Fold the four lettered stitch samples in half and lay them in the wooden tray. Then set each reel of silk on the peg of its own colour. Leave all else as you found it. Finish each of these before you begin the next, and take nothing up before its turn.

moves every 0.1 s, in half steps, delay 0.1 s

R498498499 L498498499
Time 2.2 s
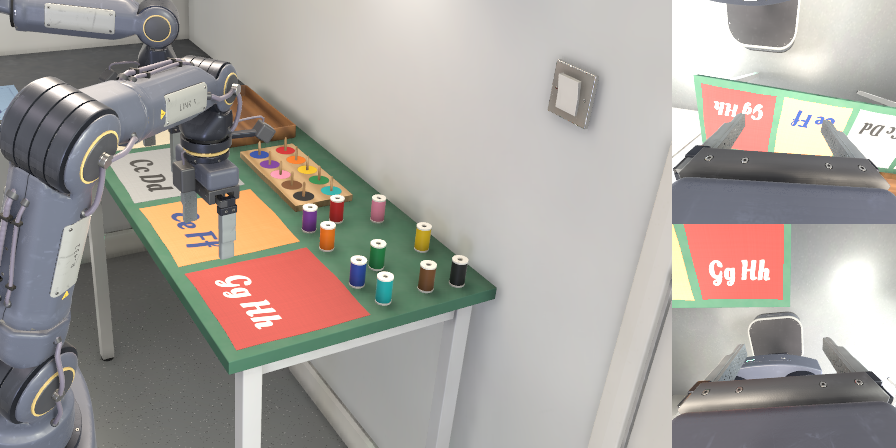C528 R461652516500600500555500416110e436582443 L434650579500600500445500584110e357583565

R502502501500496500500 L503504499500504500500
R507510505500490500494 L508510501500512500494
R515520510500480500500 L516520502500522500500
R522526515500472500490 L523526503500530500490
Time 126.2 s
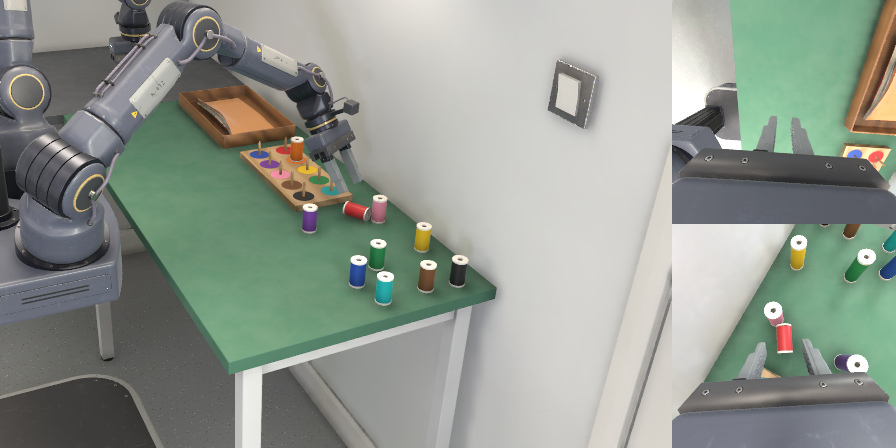C528 R519692643546585473449500414051e441604612 L395672713500600500588500548020e340572676

R501508498
hold
hold
R501510496
R504522495
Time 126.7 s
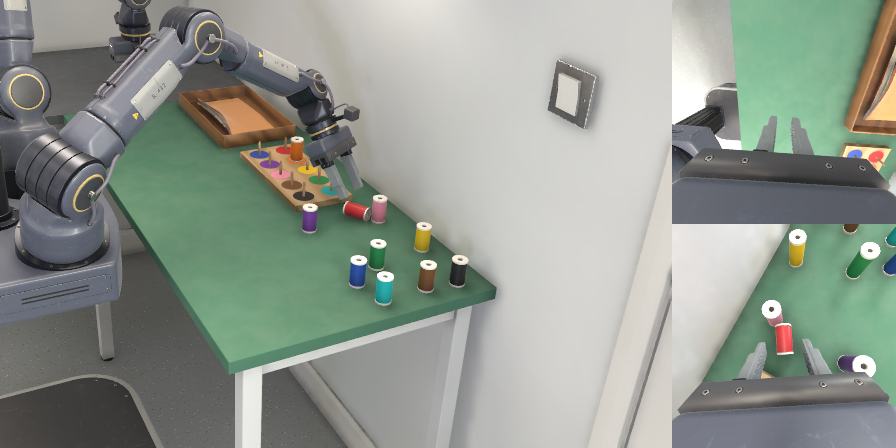C528 R519694643546585473449500414051e442606613 L395672713500600500588500548020e339571676

R507532494
R507532492
R507532492
R505526493
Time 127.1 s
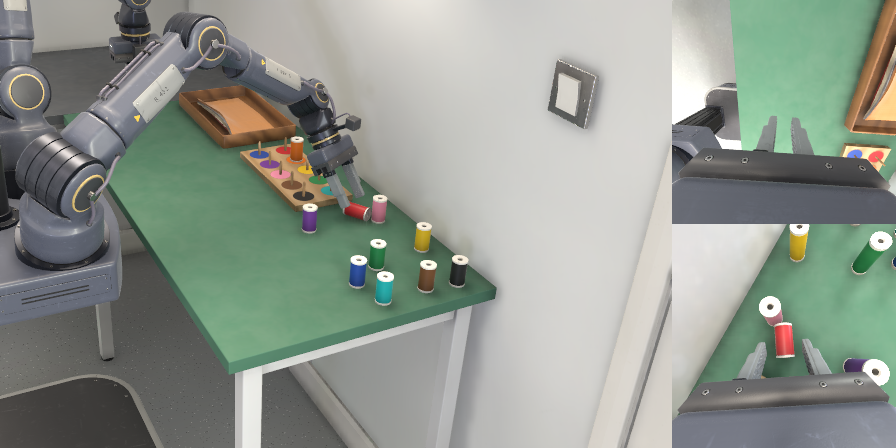C528 R520700643546585473449500414051e443609614 L395672713500600500588500548020e339572676

R503518497
R501514496
R501508496
R501504496
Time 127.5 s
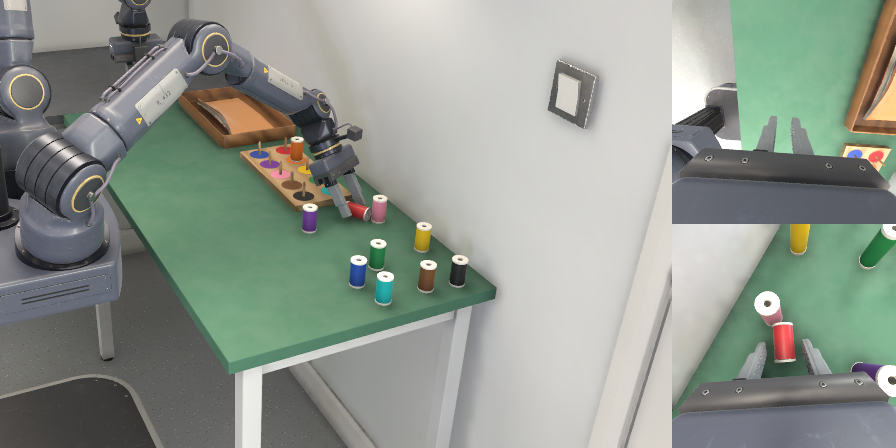C528 R521704642546585473449500414051e444612615 L395672713500600500588500548020e339571676

hold
R501500498500500500472
hold
hold
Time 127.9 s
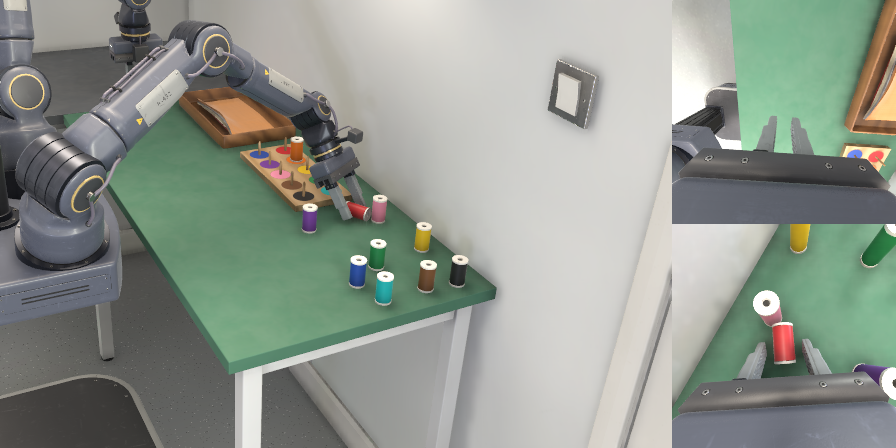C528 R522705642546585473449500414051e445612615 L395672713500600500588500548020e339571676

hold
hold
hold
hold
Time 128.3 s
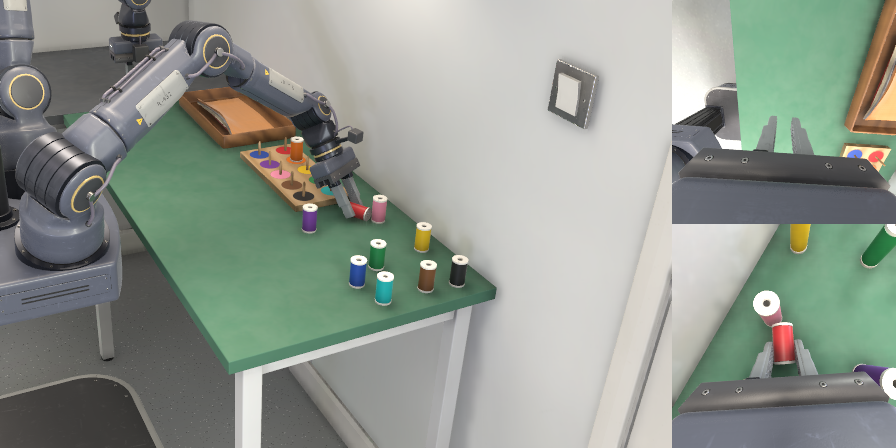C528 R522705642546585473449500414029e445612615 L395672713500600500588500548020e339571676

hold
R498496499
R498494499
R496490499
R496490499
R498488499
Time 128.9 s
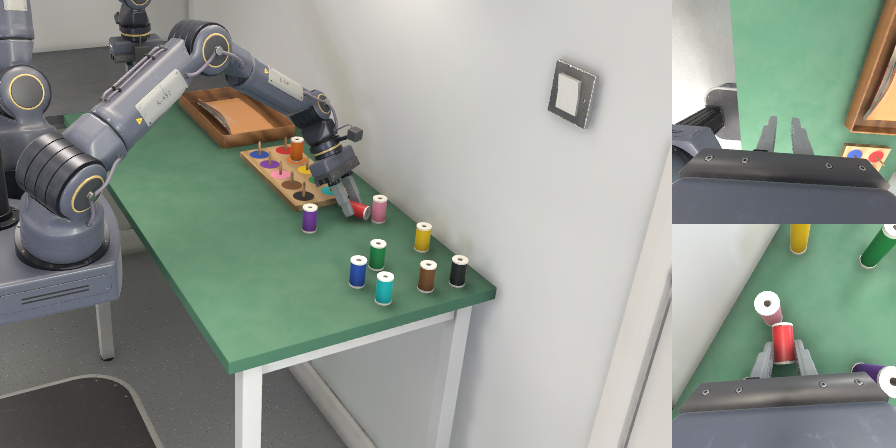C528 R521704642546585473449500414029e445612615 L395672713500600500588500548020e339572676

R499490497
R499492497
hold
hold
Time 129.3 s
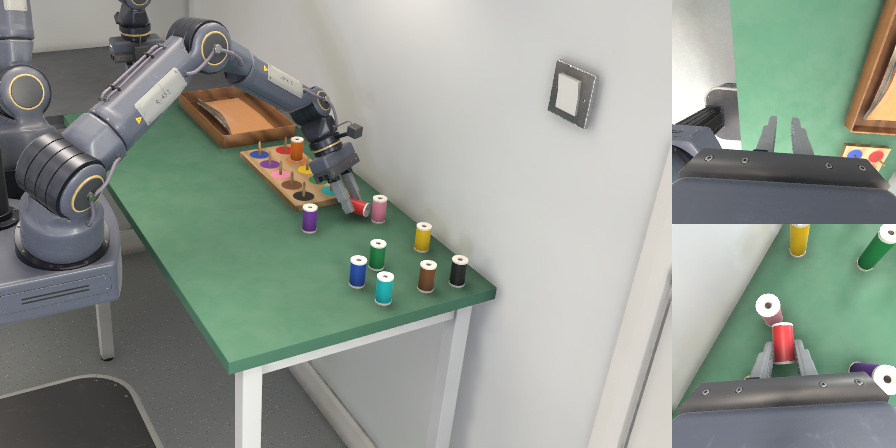C528 R521703642546585473449500414029e444611615 L395672713500600500588500548020e339571676

hold
R496482499
R496462500
R490440504
R486426507
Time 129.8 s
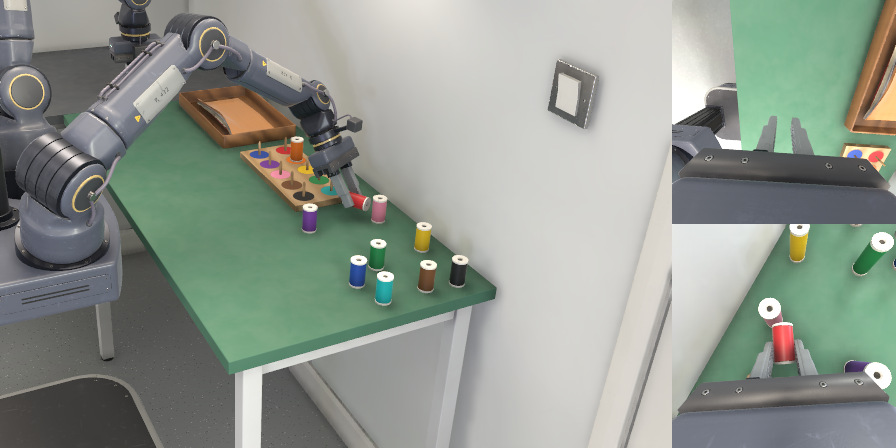C528 R521698642546585473449500414029e443609614 L395672713500600500588500548020e339571676

R481422510495490502500
R479430509490478503500
R479444509486468503500
R480456507483464504500
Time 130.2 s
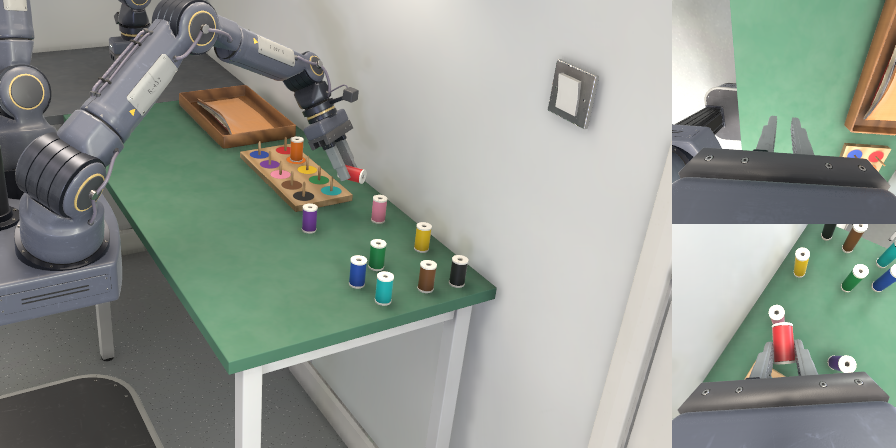C528 R517683645547584474458495409029e439601611 L395672713500600500588500548020e339571676

R481468510483464504500
R484476513483466504500
R485480516483464504500e497490492
R485486516481464503500e498492493
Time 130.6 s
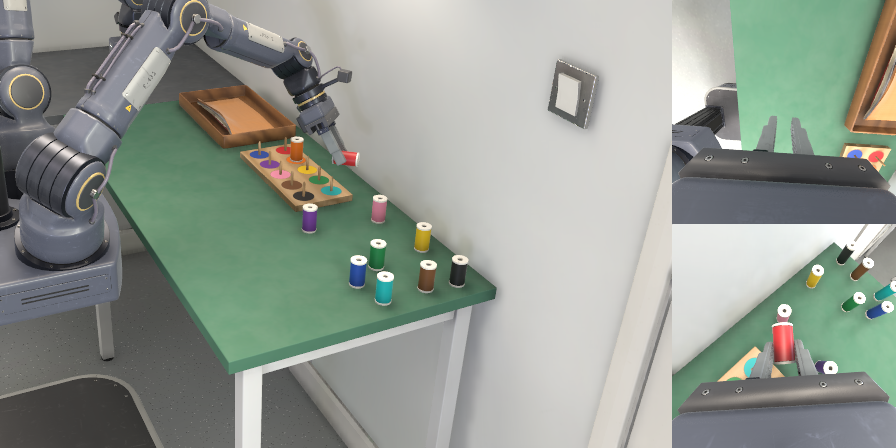C528 R513677648551582476482483403029e436596609 L395672713500600500588500548020e340572676

R488490515482466502500
R487490516482466502500
R487492516481464503500
R486492518481464503500
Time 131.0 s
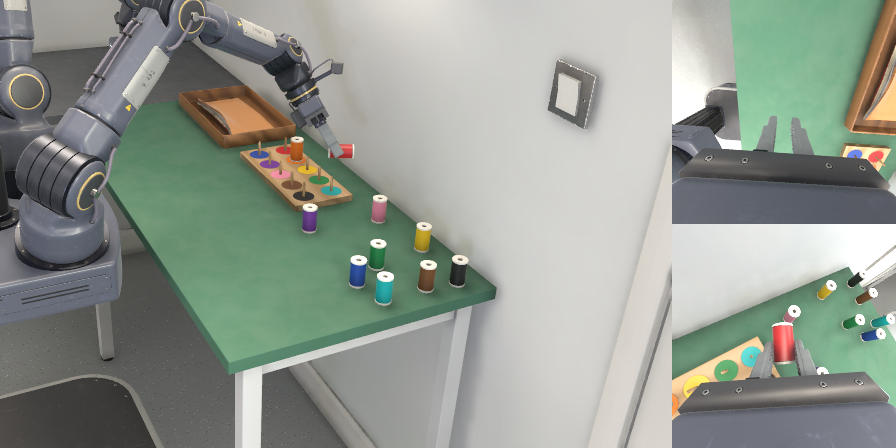C528 R511675651556580479507470405029e435594608 L395672713500600500588500548020e340571676

R486492518482464502500
R486492518482466502500
R487492516482466502500
R489494517480466501500
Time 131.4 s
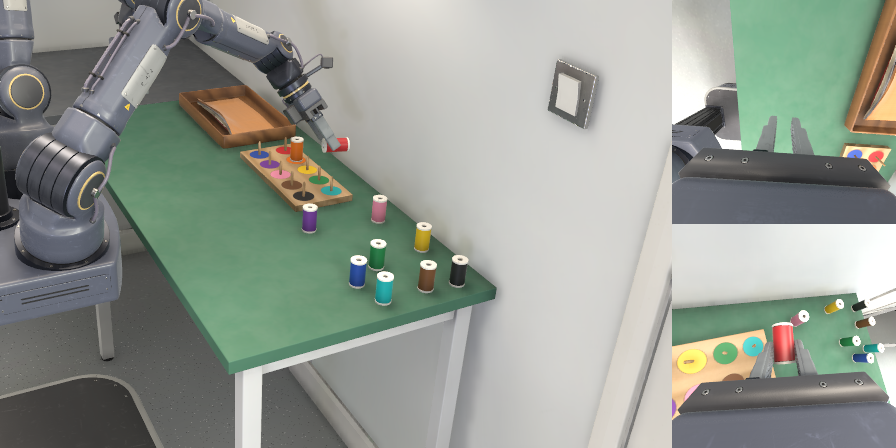C528 R508674655559579483530458414029e433593608 L395672713500600500588500548020e340571676

R489494517480466501500
R488494519480466501500
R486494518480466501500
R487494516480466501500
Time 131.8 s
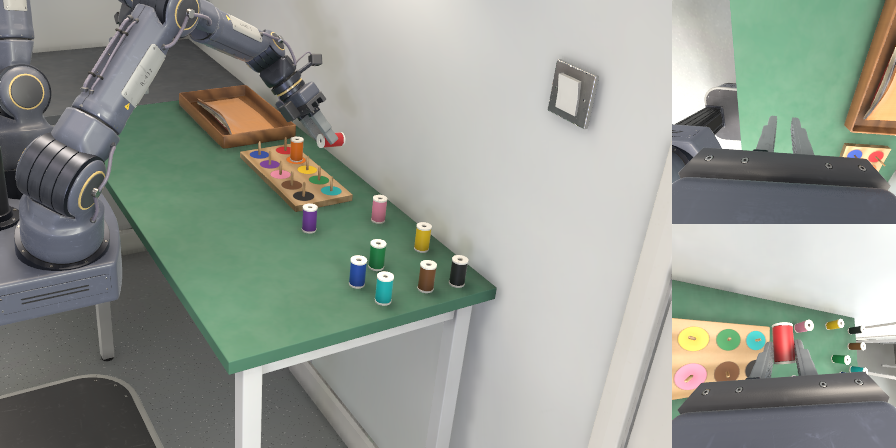C528 R506673659563577487550447431029e432592608 L395672713500600500588500548020e340571676

R487494516481466499500
R489494517481466499500
R488496519479466498500
R489496517479466498500
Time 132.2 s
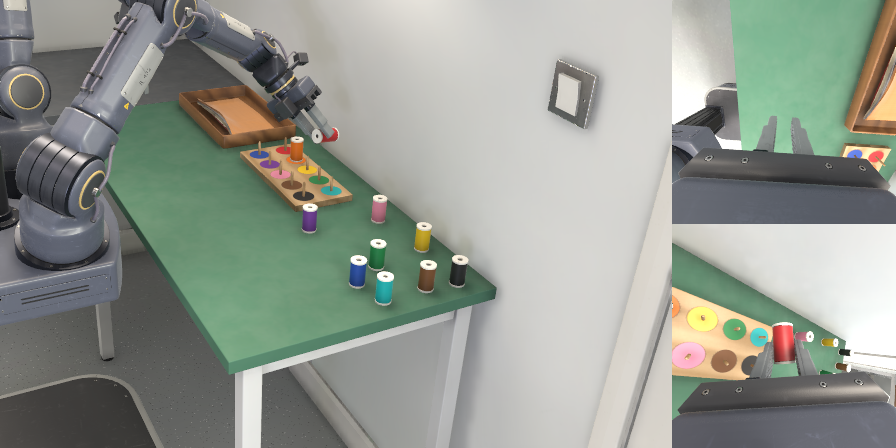C528 R503672663566575492564439453029e431592608 L395672713500600500588500548020e340571676

R486496518479466498500
R487496516480468496500
R488496519478466496500
R489496517480468496500
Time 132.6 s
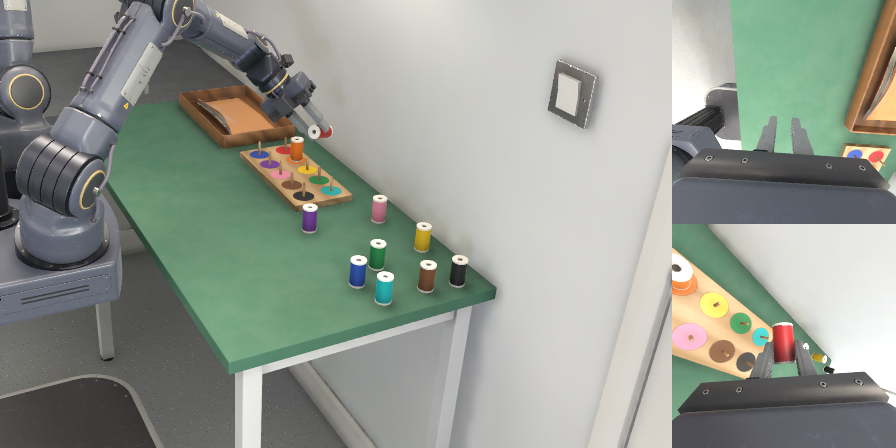C528 R501672667569572496570432479029e430591608 L395672713500600500588500548020e340571676

R489496517477466497500
R489496517478468496500
R488496519478468496500
R486498518478468496500
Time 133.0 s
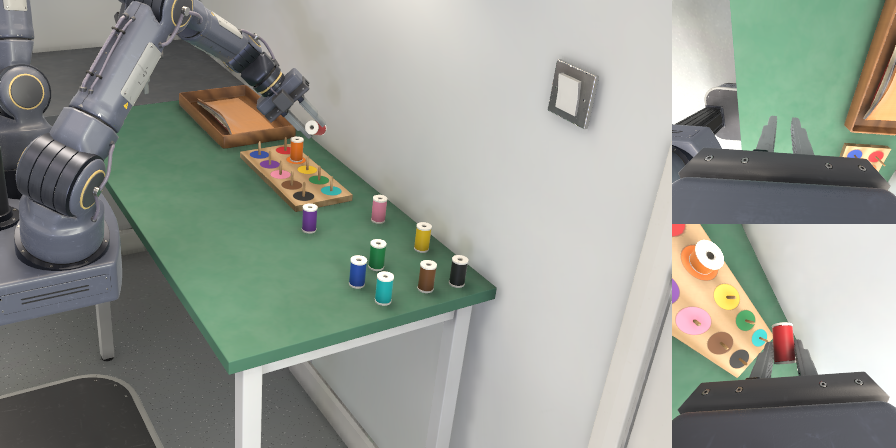C528 R499671672571570501570429507029e429591608 L395672713500600500588500548020e340571676

R489498517478468496500
R489498517479466494500
R489496517479468494500
R488496519479468494500
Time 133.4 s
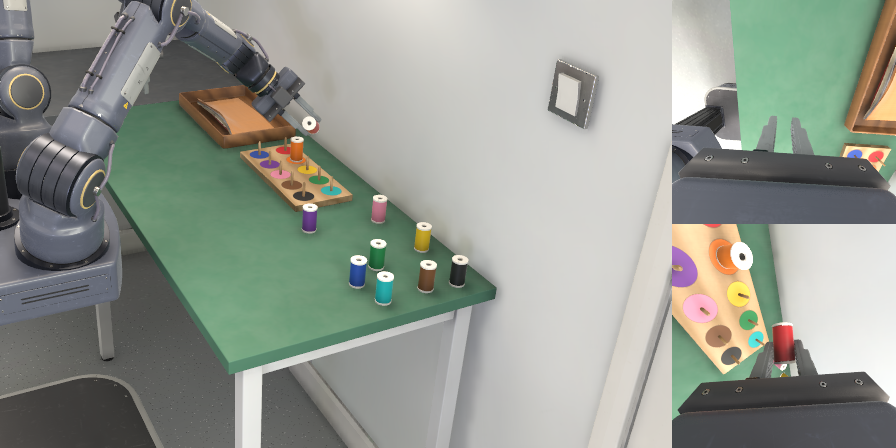C528 R497671676573568507562430534029e428591609 L395672713500600500588500548020e340571676

R487498521478468491500
R489500523478468491500
R489500523478468491500
R490500526478468491500
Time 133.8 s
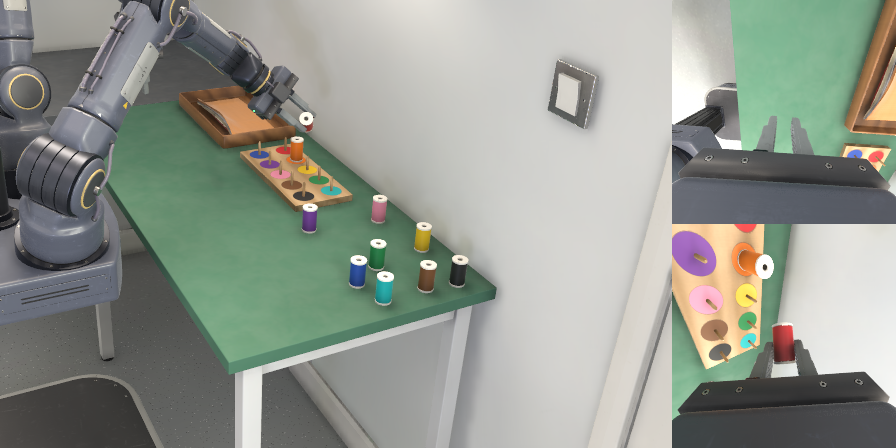C528 R494671681574566513548434558029e428592610 L395672713500600500588500548020e340571676

R490500526478468491500
R489498528478470491500
R488498530478468489500
R489500528480470490500
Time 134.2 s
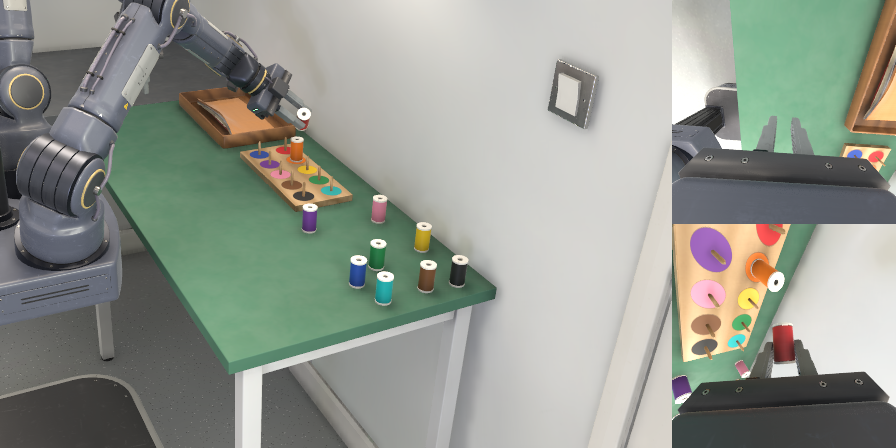C528 R492671687575563519529443577029e427593611 L395672713500600500588500548020e340571676

R493500517488482493500
hold
R499498497500498500500
hold
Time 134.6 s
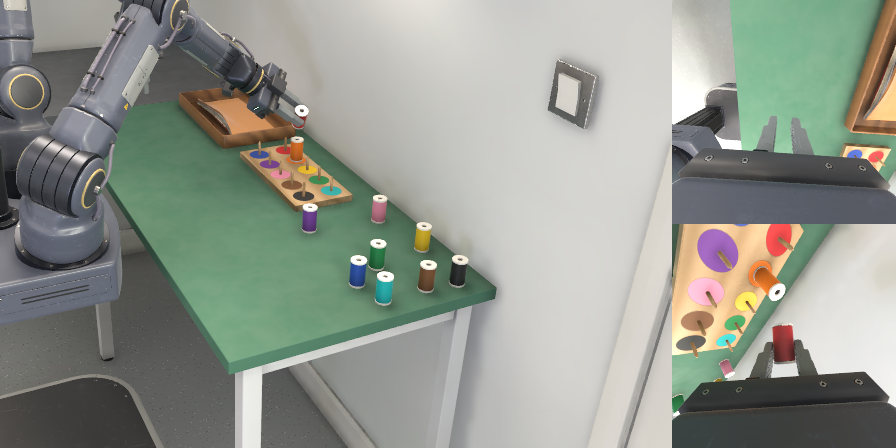C528 R491672690575562523518448583029e427594613 L395672713500600500588500548020e340571676

R500498496500500500500
R498498499498500499500
R495500513491488494500
R492500525482476491500
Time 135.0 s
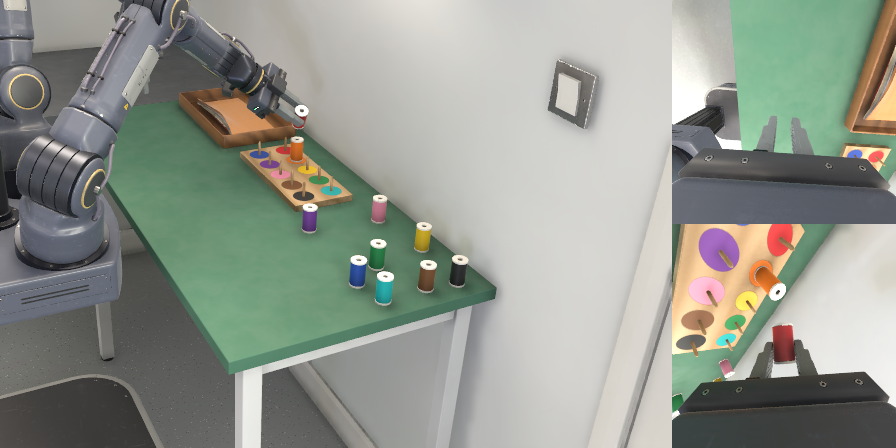C528 R491672690575562523517449584029e427594613 L395672713500600500588500548020e340571676

R489502532479470487500
R489502534479470487500
R486504535477470487500
R487504538477470487500
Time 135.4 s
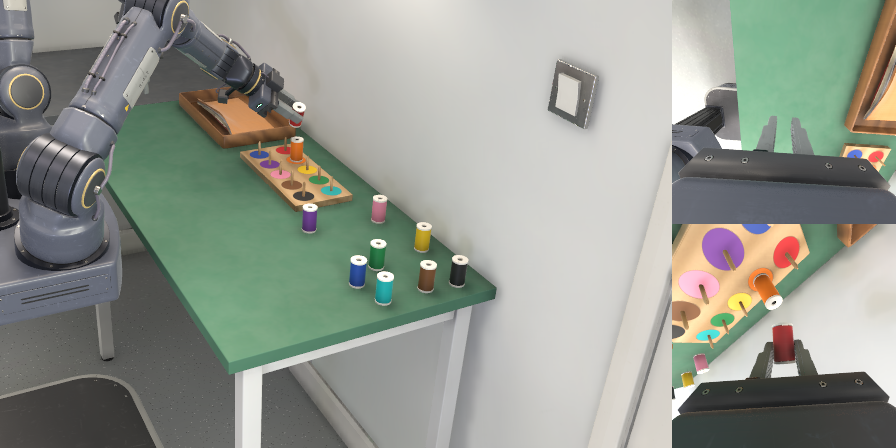C528 R489672697575559529495461592029e426596615 L395672713500600500588500548020e340571676

R487504538478470485500
R490504537480470486500
R487506538480470486500
R487510538479470483500
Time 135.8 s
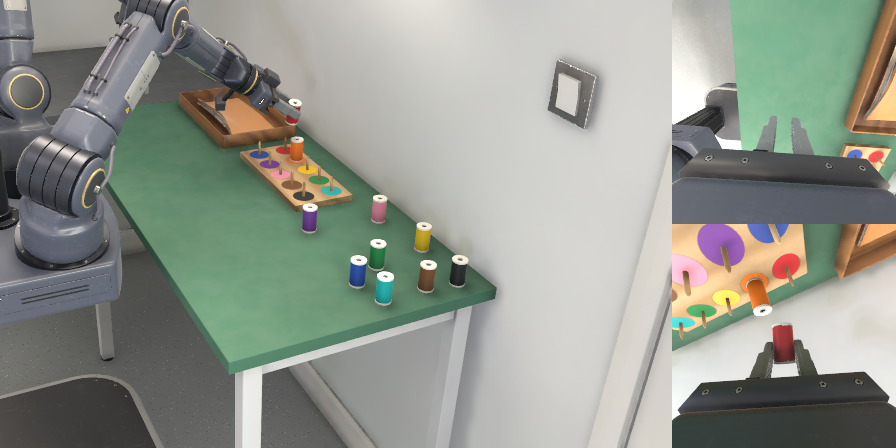C528 R486674705574557536472478593029e426600619 L395672713500600500588500548020e340571676

R486514535479470483500
R488518530481472484500
R489530523485478488500
R489540517490486492500
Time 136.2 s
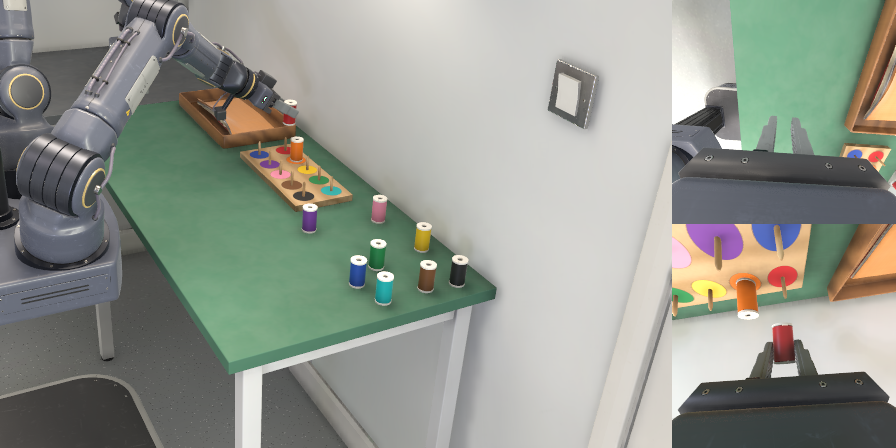C528 R484677713572554543452496587029e425604622 L395672713500600500588500548020e340571676

R492540510495492496500
R497530503
R498516499
hold
